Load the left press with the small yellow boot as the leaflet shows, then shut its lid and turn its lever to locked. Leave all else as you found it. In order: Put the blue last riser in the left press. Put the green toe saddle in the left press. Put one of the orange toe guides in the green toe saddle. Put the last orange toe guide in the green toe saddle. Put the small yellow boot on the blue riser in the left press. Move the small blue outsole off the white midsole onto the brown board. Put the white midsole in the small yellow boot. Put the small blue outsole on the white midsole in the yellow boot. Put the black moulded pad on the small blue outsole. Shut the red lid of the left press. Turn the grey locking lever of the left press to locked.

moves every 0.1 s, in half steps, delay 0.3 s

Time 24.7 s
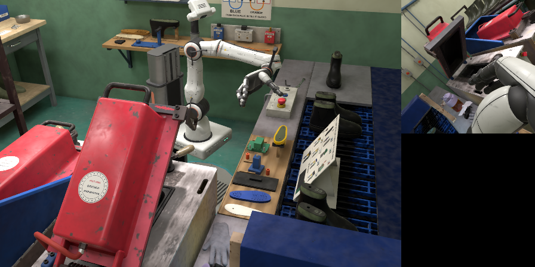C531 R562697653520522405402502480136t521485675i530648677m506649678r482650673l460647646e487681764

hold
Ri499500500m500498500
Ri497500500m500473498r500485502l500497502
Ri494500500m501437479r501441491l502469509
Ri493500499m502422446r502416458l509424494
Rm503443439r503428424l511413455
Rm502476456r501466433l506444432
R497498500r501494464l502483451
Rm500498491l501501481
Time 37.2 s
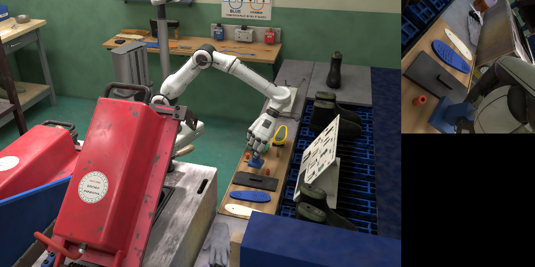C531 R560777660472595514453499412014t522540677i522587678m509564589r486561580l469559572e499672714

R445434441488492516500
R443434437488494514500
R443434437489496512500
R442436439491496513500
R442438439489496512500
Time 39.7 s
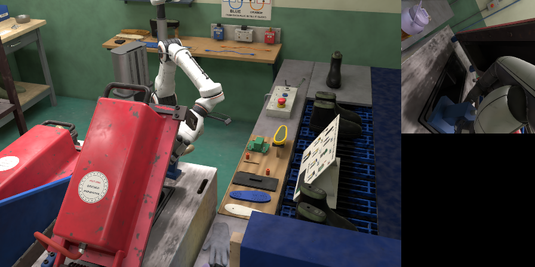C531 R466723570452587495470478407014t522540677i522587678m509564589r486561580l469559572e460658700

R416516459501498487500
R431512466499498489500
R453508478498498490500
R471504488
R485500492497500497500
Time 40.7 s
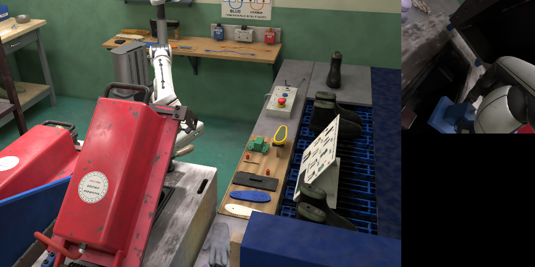C531 R437730554467594498469487406014t521540677i522587678m509564589r486561580l469559572e450661691

R503510497503500500500
R501522490504500498500
R500532484507502498500
R503548479508502497500
R505560473510500498500
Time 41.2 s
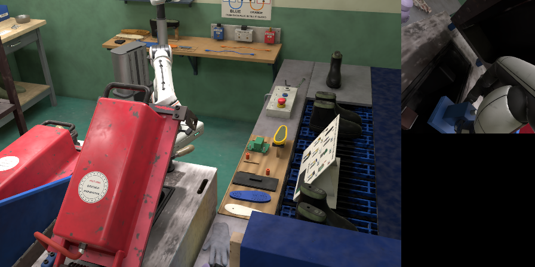C531 R438732553467594498469487406014t521540677i522587678m509564589r486561580l469559572e450662690

R502572470510500498500
R502582473508502497500
R501584480507502498500
R502576486
R502564494
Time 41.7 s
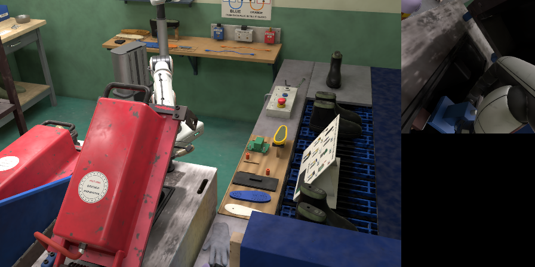C531 R438746547469595507468496405014t521540677i522587678m509564589r486561580l469559572e451670678

R500552500498500499500
R500536503
R500524503
R500516503
R500512503
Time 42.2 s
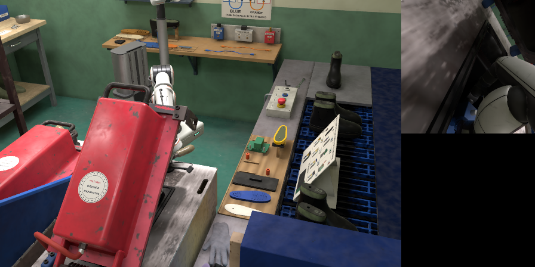C531 R439768544470595511466500406014t521540677i522587678m509564589r486561580l469559572e452678669

R500510503
R500510503t503520494i503481494
R500512503
R499512502
hold
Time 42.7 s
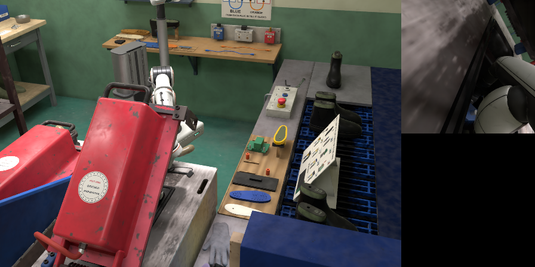C531 R439773544470595511466500406014t521540677i522587678m509564589r486561580l469559572e452679668

R500500503
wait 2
Rt501510498i501490498
R502498501t500499500i500499500
Ri500501500
R500496503t500499500i500502500
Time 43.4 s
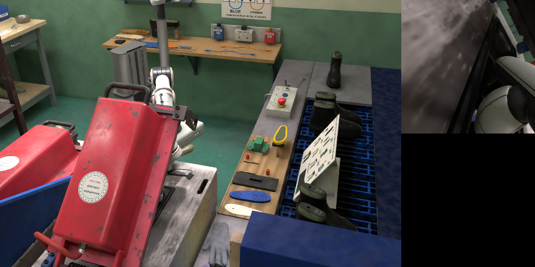C531 R439775544470595511467500406014t522540676i522587678m509564589r486561580l469559572e452679668

R500488503t501499500i500502500
R500476503t501498500i500502500
R500454503t500492499i499510499m500499506r500497504l501498503
R500432503t500487500i499515499r500496505l501497505
R502410507t500484500i500518499m500498511r500497509l501497508
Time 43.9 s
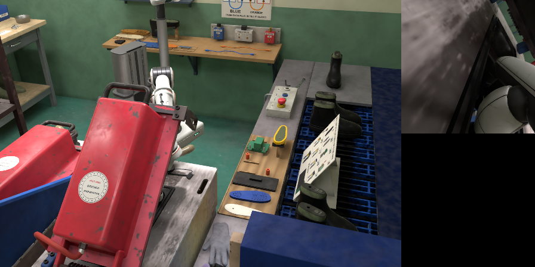C531 R439775544470595511467500406018t521538677i522590679m509564589r486561580l469559572e452679668

R504396511t500488500i500514500m500499508r500499505
R510388525501498498500t500495500m500500508r500500504l500500504
R521398540503500497500m500500505r500500503l500500502
R544426557507508495500m500500504l500500503
R569460570512516492500r500500503
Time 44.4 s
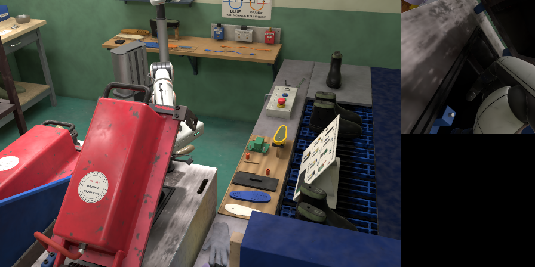C531 R439755544470595510467499406043t522521676i522609678m509562600r486557588l470556580e451675673

R582480577515520492500r500500503l501500502
R583488578517522493500
R582494579518522492500
R582496579518522492500
R581494581517522493500
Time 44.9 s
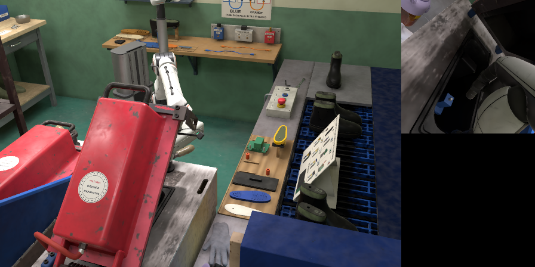C531 R453738560477596518459507409045t521520676i521612678m509562605r486557592l469556584e455667682

R579496582517522493500
R578500584517524493500
R578502584517524493500
R578502584517524493500
R578504584515524495500
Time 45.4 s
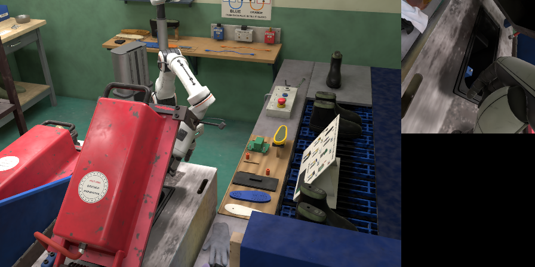C531 R473737580487594532444519420045t521520676i521612678m509562605r486557593l470556584e461665687

R577508585517524496500
R574512586515524498500
R573516587517526499500
R574516588517526499500
R573520587517526502500
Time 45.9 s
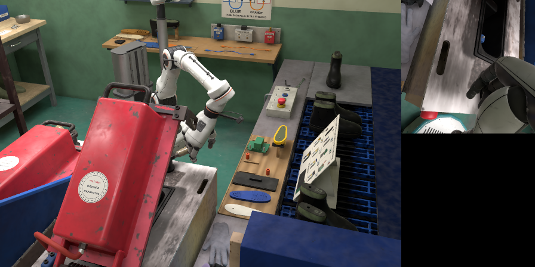C531 R497737606502589545428532439045t521520676i521612678m509562605r486557593l470556584e467664691

R570524590516526503500
R567530590516526506500
R566532592515526507500
R564536591516526509500
R562540591515524510500
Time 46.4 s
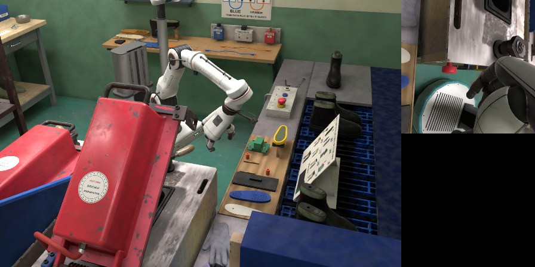C531 R518742630513583554415538462045t521520676i521612678m509562605r486557593l470556584e473665694

R559544591514524512500
R557546592512524513500
R556548591514522515500
R554550590514522515500
R554552590512522513500
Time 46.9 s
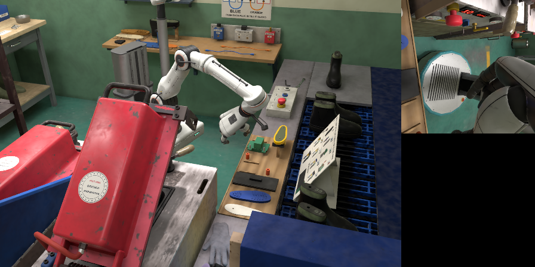C531 R535751654519578559406532488045t521520676i521612678m509562605r486557593l470556584e481667696

R553552591511522512500
R553552589509522514500
R554550587512522513500
R553548586514522512500
R551546582512524511500
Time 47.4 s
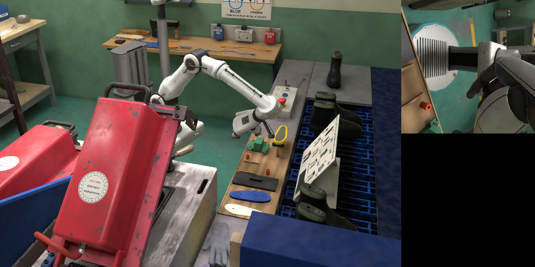C531 R551764679520575563402519510045t521520676i521612678m509562605r486557593l470556584e491673698

R543540569511522509500
R533532553509518508500
R522522535507512504500
R511512520506508502500
R503504508
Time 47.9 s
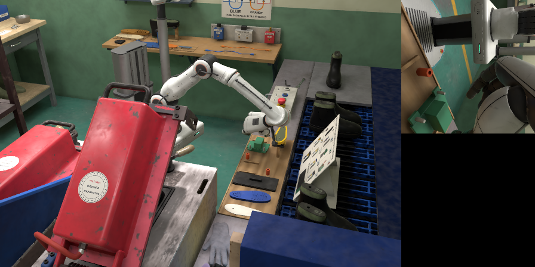C531 R565777702524572566405504530045t521520676i521612678m509562605r486557593l470556584e501680700

R500502503501502498500
hold
hold
hold
hold
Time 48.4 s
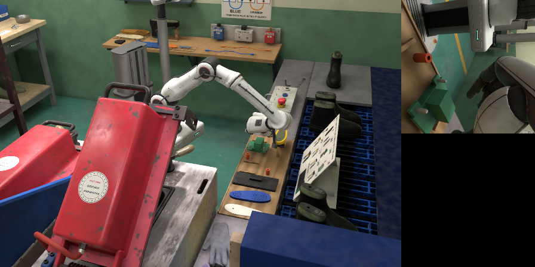C531 R569780708526570567407500536045t521520676i521612678m509562605r486557593l470556584e504683700

hold
R497500500
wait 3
R496504499t500506500i500495500
R493512499500502500500
R490526499i500495500
R490538499500502500500t500504500i500495500
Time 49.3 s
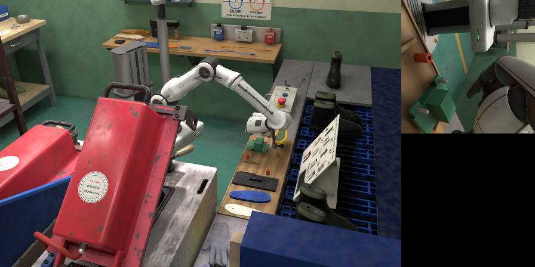C531 R569780708526570567407500536045t521520676i521612678m509562605r486557593l470556584e504683700

R491544498t500504500i500495500
R494540498500502497500t500504500i500495500
R496530499t500504500i500495500
R497518500t500504500i500495500
Rt500504500i500495500
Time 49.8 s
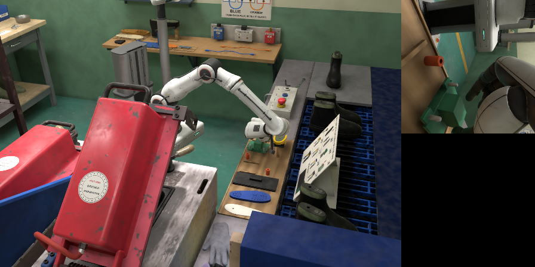C531 R567788707527570567407500538034t522528677i522604678m509562605r486557593l470556584e505685698

Rt500504500i500495500
Rt500504500i500495500
Rt500504500i500495500
Rt500499500i500495500
Ri500495500
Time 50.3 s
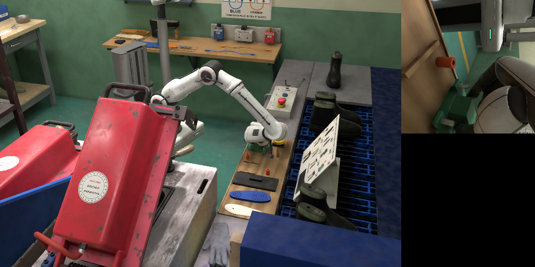C531 R567793707528569566408501538025t521533677i522598678m509562605r486557593l470556584e506687697

Rt500505499i500495499
Rt501516497i502486496m500500496r500500497l500500497
Rt502526494i503478493m500499495r500500496
Rt502527493i504475492r500500496l501501496
Rt502527492i504474491m500500495r500500496l501501496
Rt502527493m500500495r500500496
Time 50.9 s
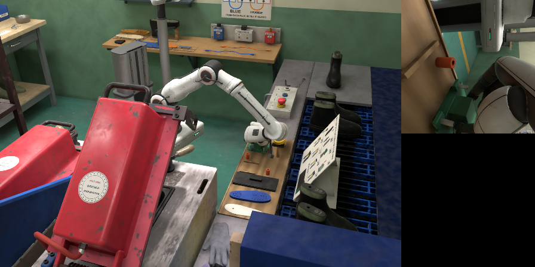C531 R567793707528569566408501538021t521534677i522592678m509562605r486557593l470556584e506687698

Rr500501496l500501497
Rm500500496r499501496l500501497
Rm500500496r499501496l500501497
hold
R497488500m500501496r500501497l500501497
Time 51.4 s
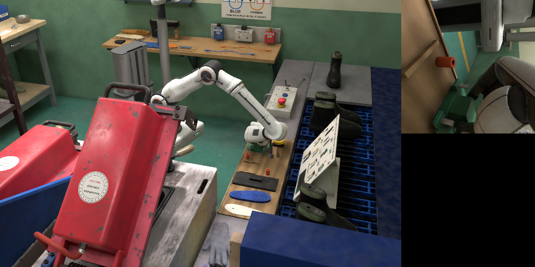C531 R567793707528569566408500538018t522537676i522591678m509561596r486557586l470557578e506687698

R496474499
R494452495498496499500
R488436484497488495500m500502498r500502498l500501499
R474440469496478489500
R462448456495468485500
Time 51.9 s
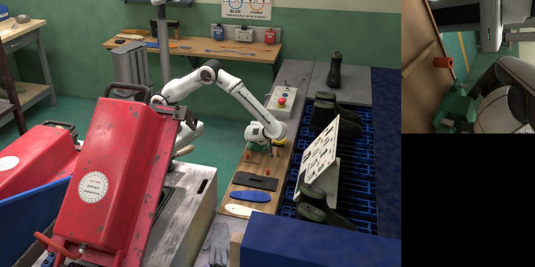C531 R567791707528569566408501538019t522537677i523592678m510562591r486559581l469559573e505686698

R455454448490462484500
R455452445490458484500
R455450442490456484500
R456450441492456485500
R456450441492458485500
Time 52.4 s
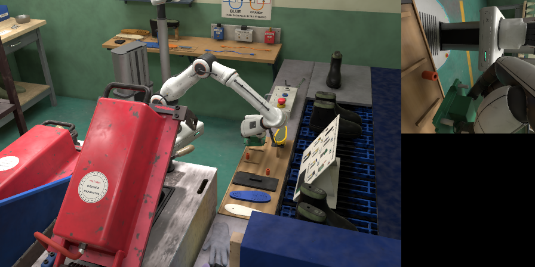C531 R559777698521570568402513517020t522537677i523592678m510564589r486560579l469560572e499678700

R458448442492458488500
R455446439492456488500
R455446436494454489500
R453446435494454492500
R454442434494454492500
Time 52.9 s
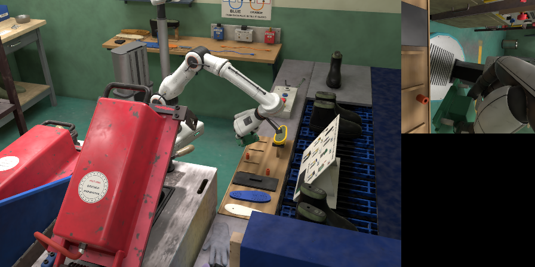C531 R547764682505573568407528477020t522537677i523592678m510564589r486560579l469560572e491670702

R452442434495454493500
R450442433495454493500
R449442431495454496500
R445442429497454497500
R445444429497456497500
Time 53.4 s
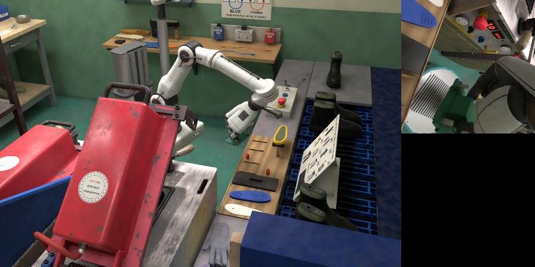C531 R534750664485576563427535441020t522537677i523592678m510564589r486560579l469560572e482664705

R444444427497454500500
R442444426497454500500
R438446425499454502500
R435450425499454502500
R435452422497454503500
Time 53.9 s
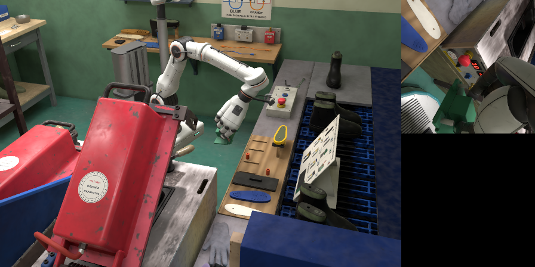C531 R521737646465578553456536418020t522537677i523592678m510564589r486560579l469560572e474660707

R435456422497454503500
R434458421499454504500
R432462422499454502500
R432466422499454502500
R432472422496454502500
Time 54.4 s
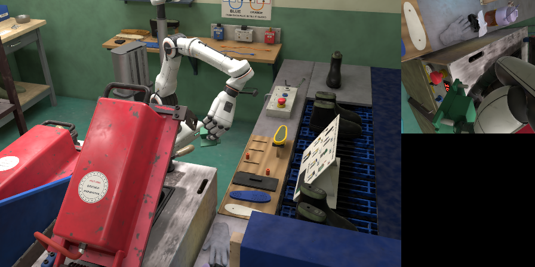C531 R502724622444576531497536407020t522537677i523592678m510564589r486560579l469560572e465656709

R435478419494454500500
R435482419494454498500
R433488418491454495500
R433494418487454494500
R433498415485456493500
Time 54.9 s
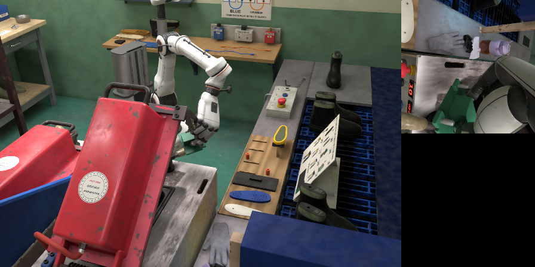C531 R484717599434575506535537414020t522537677i523592678m510564589r486560579l469560572e457654710

R430504410481458491500
R423510406477462490500
R420518409477468490500i503475492r499501500
R420524415477474490500
R418534415479478490500
